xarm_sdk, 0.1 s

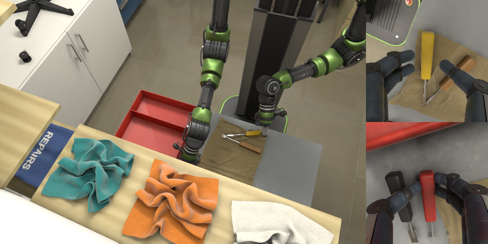R 588 -173 26, 0 0 -100, -99 17 0, 16, tips 0 -16 145, 12 17 147, -12 17 146. L 326 61 63, 0 0 -100, 93 38 0, 36, tips 0 27 145, 12 -26 146, -12 -25 146. Base. Camera 951 33 1183, -42 -24 -88, -38 92 -8
right.set_servo_cartesian([588.2, -173.4, 26.0, -179.8, -0.2, -99.7])
right.set_gripper_position(107)
right.move_thumb(0.0, -15.8, 144.7)
right.move_index(11.5, 17.2, 146.6)
right.move_middle(-11.5, 17.1, 146.3)
left.set_servo_cartesian([326.4, 60.9, 63.0, 179.7, 0.1, 112.1])
left.set_gripper_position(242)
left.move_thumb(0.0, 27.3, 145.1)
left.move_index(11.5, -25.9, 146.2)
left.move_middle(-11.5, -25.5, 146.2)
base.move(0.0, 0.0, 0.0)

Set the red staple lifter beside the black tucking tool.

right.set_servo_cartesian([588.2, -173.4, 26.2, -179.8, -0.2, -99.7])
right.set_gripper_position(6)
right.move_thumb(0.0, -4.8, 140.2)
right.move_index(11.5, 6.2, 142.1)
right.move_middle(-11.5, 6.0, 141.8)
left.set_servo_cartesian([326.8, 61.8, 59.0, 179.8, 0.0, 112.9])
left.set_gripper_position(246)
left.move_thumb(0.0, 27.5, 145.2)
left.move_index(11.5, -26.7, 146.3)
left.move_middle(-11.5, -25.6, 146.2)
